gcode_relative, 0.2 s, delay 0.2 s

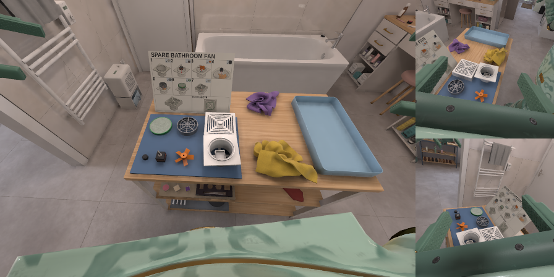R 277 -320 514, 57 81 -14, 77 -47 43, 110. L 429 280 503, 12 -93 -33, -99 -8 -14, 110. Base. Camera 109 -8 635, 57 -7 -82, -11 -99 0

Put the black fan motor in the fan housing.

M100 (base) -9.2 22.4 -6.8
